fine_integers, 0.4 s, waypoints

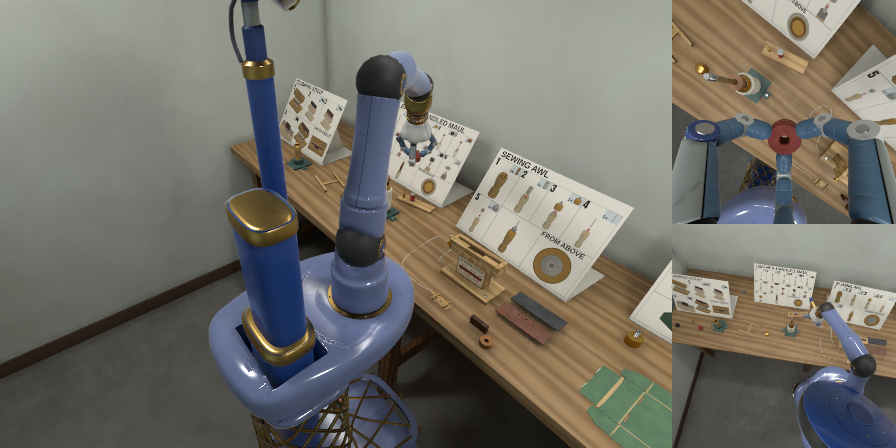R 465 239 1075, 22 16 -96, 13 -98 -14, 30, tips 0 -23 131, 20 11 132, -20 11 132. Base. Camera -375 -538 1659, 45 66 -60, 81 -58 -3
46522,23876,107508,-29668,-1648,-3433,2977,0,-2316,13090,2013,1093,13191,-1955,1132,13168,0,0,0

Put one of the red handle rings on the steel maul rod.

43865,34200,106689,-29483,-2966,-3060,1532,0,-1809,12842,1182,706,12788,-1068,702,12627,3,-14,0
